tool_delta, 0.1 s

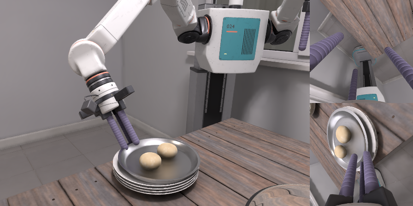R -53 274 535, 48 82 -30, -80 28 -53, 20. L 441 32 631, 0 100 0, -98 0 -21, 116. Camera 332, 1 30 95, 100 -3 0

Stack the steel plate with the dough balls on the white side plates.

R494503487500500500508 L500500500500500500500
